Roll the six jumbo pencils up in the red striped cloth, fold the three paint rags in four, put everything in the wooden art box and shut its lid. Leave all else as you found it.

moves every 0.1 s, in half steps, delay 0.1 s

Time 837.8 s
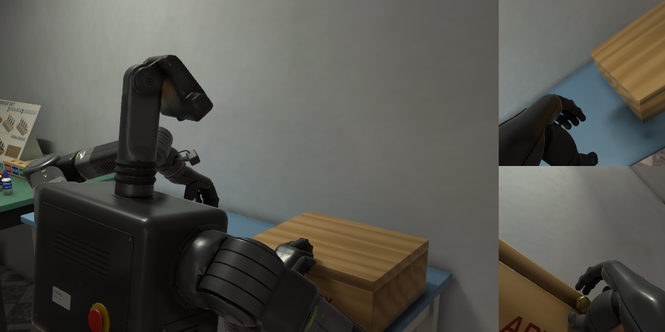C514 R528617513559539571525408530035t515522625i524572625m506572625r490540566l478539559e559630426 L471604555508599493436500423052t515487624i521420626m504419626r487419622l473418609e377578559

R500502497
R500502497
hold
hold
R500500497m500499500
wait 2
Rt500497500i499501500m500501500 Lt500502500i500498500m500498500r500498500l500498500
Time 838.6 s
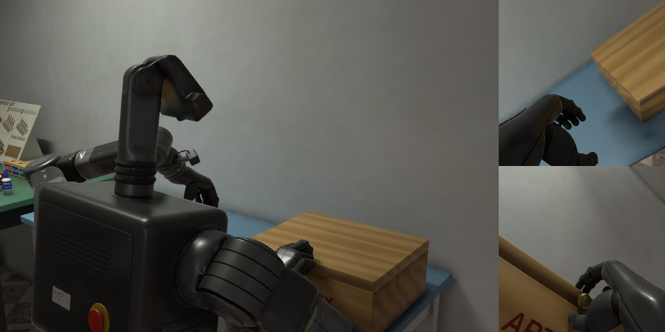C514 R528618513559539571525408530036t515522624i524573626m506573626r490540566l478539559e559630426 L471604555508599493436500423052t515487624i521420626m504419626r487419622l473418609e377578559

R499498496i499501499m500501499 Ll500497500
Rt500494500i499505499m500505499 Lt500504500i500496500m500496500r500496500l500496500
R496496495t500498500i500502500m500502500 Lt500502500i500498500m500498500r500498500l500498500
R496496495t500494500i500506500m500506500 Lt500504500i500496500m500496500r500496500l500498500
R495496494t500497500i501502500m500502500 Lm500498500l500498500
R498496494t500493500i501506500m500506500 Lt500505500i500496500m500496500r500496500
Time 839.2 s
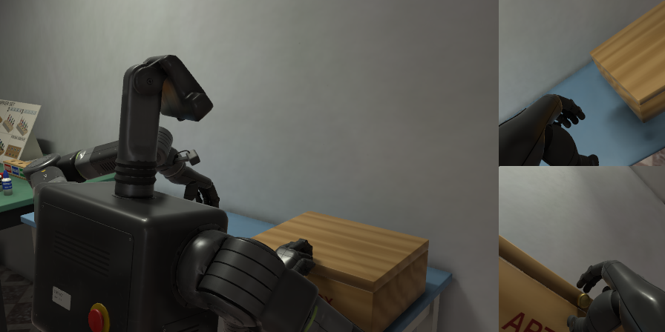C514 R528617512559539571525408530048t515516625i523579625m506579625r490540566l478539559e559631426 L471604555508599493436500423062t515491625i521415626m504415626r487414622l472412609e377578559

R498496494t500498500i500502500m500502500 Lt500503500l500497499
R498496494t500494500i500506500m500506500 Lt500504500i500496500m500495500r500496500l500496499
R497498492t500498500i500502500m500502500 Lm500497500
R497498492t500493500i500506500m500506500 Lt500505500i500496500m500496500r500496500l500495498
R498496494t500498500i500502500m500502500 Lr500497500
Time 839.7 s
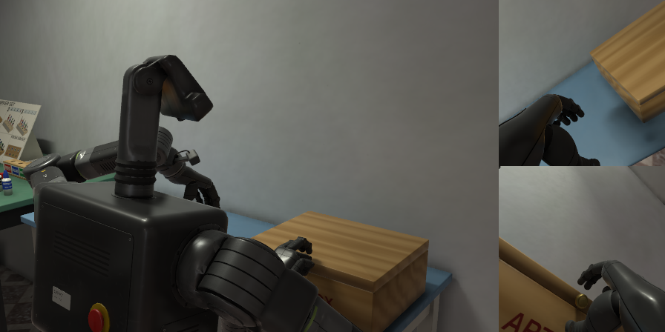C514 R527617511559539571525408530060t515510625i524584625m506584625r490540566l478539559e558631425 L471604555508599493436500423072t515497625i521409626m504409626r487409622l472408608e377578559

R498496494t500493500i500507500m500507500 Lt500505500i500496500m500496500r500496500l500496499
R496496495t500497500i500503500m500503500 Li500496500m500496500r500496500
R495498494t500493500i500506500m500507500 Lt500504500i500496500m500496500r500496500l500497499
Rt500497500i500503500m500503500 Lt500503500i500496500m500496500r500496500
R498498494t500494500i500506500m500506500 Lt500503500i500497500m500496500r500496500l500496498
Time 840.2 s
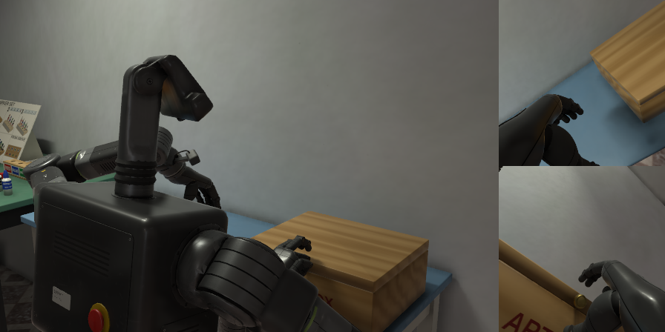C514 R526617510559539571525408530073t515503625i524591625m506591625r490540566l478539559e558632425 L471604555508599493436500423084t515503625i521404626m504404626r487403622l472404607e377578559

R498498494t500497500i500503500m500503500 Lt500503500i500497500m500496500r500496500l500497498
R497498492t500494500i500506500m500506500 Lt500503500i500497500m500497500r500497500l500497498
R495498494t500497500i500503500m500503500 Lt501503499i500497499m500497499r500497500l500497499
Rt500495499i500505500m500506500e502498506 Lt501503499i500498499m500497499r500497500l500497499
R498498497 Lm500497500
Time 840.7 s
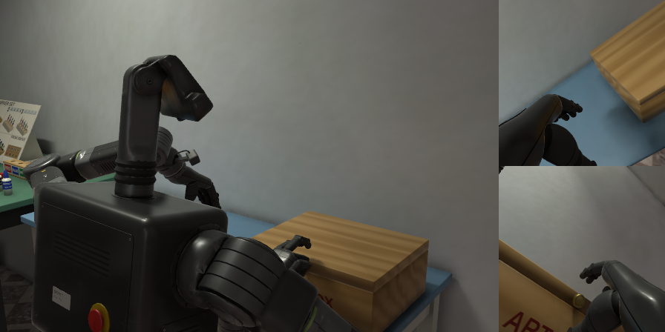C514 R526617509559539571525408530090t515495625i524599625m507599625r490540566l478539559e557632425 L471604555508599493436500423095t515508624i521399626m504398625r487398622l472399604e377578559

Lt500501500i500496499
Rt501498500i500501500 Lt500502499i500494498m500498500r500498500l500499499
Rt501497499i500503499m500503500 Li500494498m500498500r500497500
R500498497
hold
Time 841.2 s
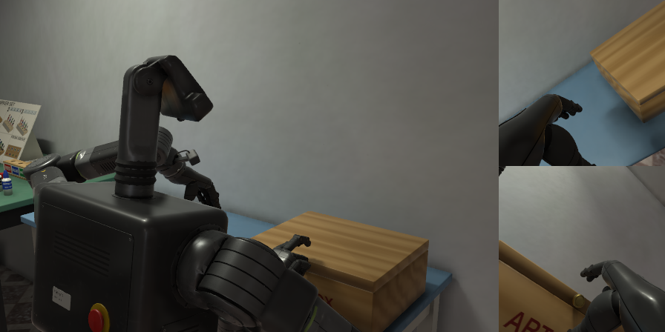C514 R525617509559539571525408530096t515490624i524603625m507603625r490540566l478539559e558632426 L471604555508599493436500423096t515511623i521397625m504394625r487394622l473398604e377578559

Rt500499500
hold
hold
hold
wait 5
B494500500
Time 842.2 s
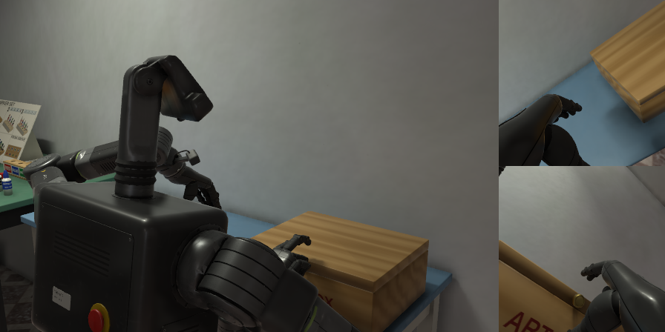C514 R525617509559539571525408530096t515489623i524605624m507605625r490540566l478539559e558632426 L471604555508599493436500423096t515512623i521396625m504394625r487393622l473399604e377578559

B480500500
B464500500
B451500500
B444500500
B445500500
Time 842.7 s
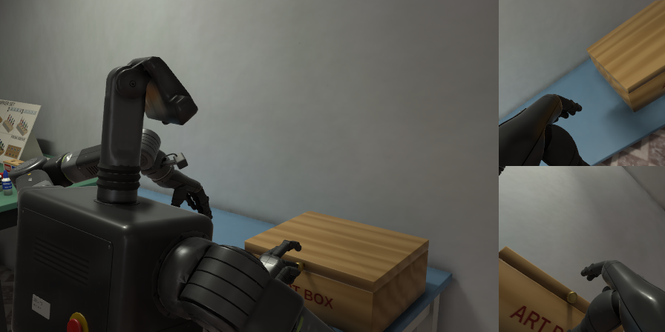C514 R515616496559539571525408530096t515489623i524605624m507605625r490540566l478539559e545632411 L460603543508599493436500423096t515512623i521396625m504394625r487393622l473399604e365578544

B451500500
B463500500
B479500500
hold
hold
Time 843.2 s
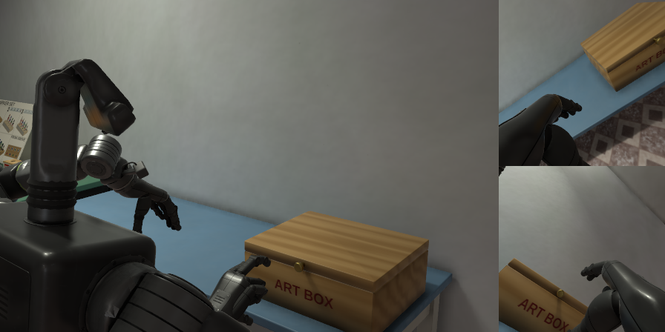C514 R502616481559538571524408529096t515489623i524605624m507605625r490540566l478539559e535632399 L447603527509599494436501423096t515512623i521396625m504394625r487393622l473399604e355578532

hold
hold
hold
hold
hold
